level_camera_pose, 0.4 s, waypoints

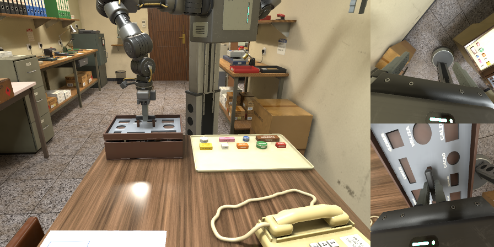R -162 347 924, -1 100 0, -5 0 100, 14. L 816 -78 1253, 0 100 0, -80 0 -60, 110. Base. Camera 489, 0 37 93, 100 0 0
R460587481499600500495500600014 L704480563500600500420500440110 B500500500

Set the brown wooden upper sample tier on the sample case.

R459589481500600500495500600000 L704481563 B500500501
